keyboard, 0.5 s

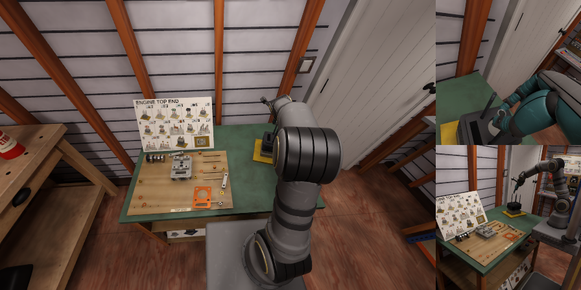R 272 485 559, -15 94 31, 89 -2 46, 2, tips 13 28 104, 14 48 105, 5 38 55. Base. Camera 744, 0 76 65, 100 0 0

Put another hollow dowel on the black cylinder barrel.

> d11 f10 s10 e6 l1 x2 thumb 1 0 0
